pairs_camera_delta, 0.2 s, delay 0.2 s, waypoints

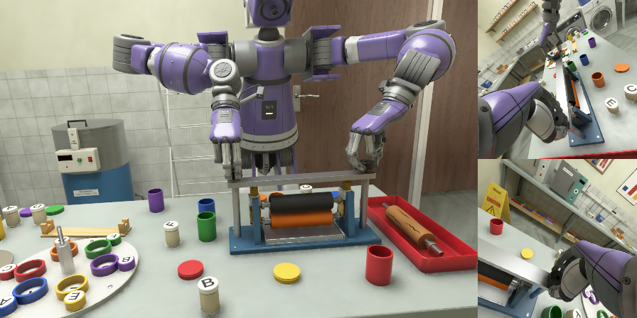R -10 28 691, 6 96 28, -7 28 -96, 25, tips 14 26 124, 24 66 125, 6 66 125, -10 43 56. L 284 9 702, 6 96 27, 93 -15 33, 26, tips 16 -26 124, 23 -67 125, 6 -66 124, -10 -43 55. Base. Camera 1190, -5 -96 -28

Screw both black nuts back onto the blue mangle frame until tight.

R: position x=+1 y=+0 z=-1 rotation rx=+1.3 ry=+24.0 rz=+6.9 grip=-14 thumb thumb_x=+3 thumb_y=+17 thumb_z=-4 index index_x=-2 index_y=-9 index_z=-3 middle middle_x=+0 middle_y=-7 middle_z=-3 ring ring_x=+0 ring_y=-1 ring_z=+0 | L: position x=-2 y=+0 z=+2 rotation rx=+1.7 ry=+24.0 rz=+6.7 grip=-15 thumb thumb_x=+1 thumb_y=-17 thumb_z=-5 index index_x=-1 index_y=+6 index_z=-2 middle middle_x=+1 middle_y=+5 middle_z=-2 ring ring_x=+0 ring_y=+0 ring_z=+0 | base forward=+0 left=+0 turn_left=+0.0
